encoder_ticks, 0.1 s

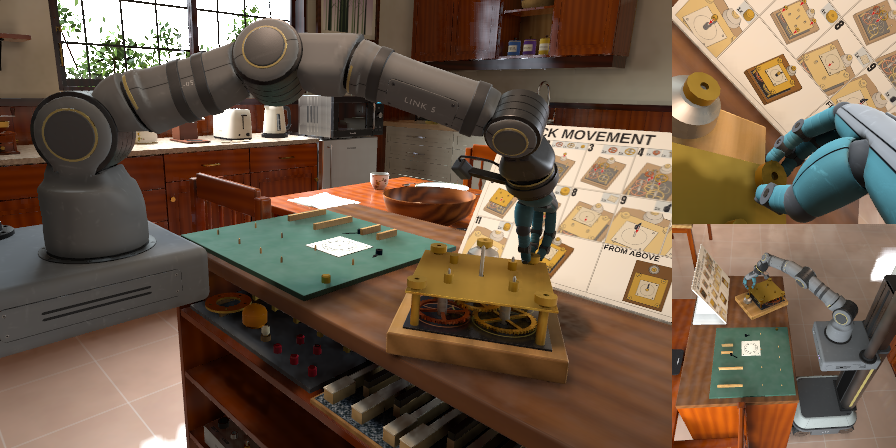R joints 37 63 -28 49 64 57 -75, 525 -401 100, 0 0 -100, 100 -1 0, 16, tips 13 26 104, 20 54 105, 6 54 105. Torso joints 594. Base. Camera -142 -713 323, 65 71 -26, 74 -67 1
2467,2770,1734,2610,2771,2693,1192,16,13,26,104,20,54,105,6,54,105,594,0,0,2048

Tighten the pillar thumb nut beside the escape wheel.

2447,2748,1725,2654,2775,2654,1221,0,16,51,94,18,43,101,5,41,100,594,0,0,2048
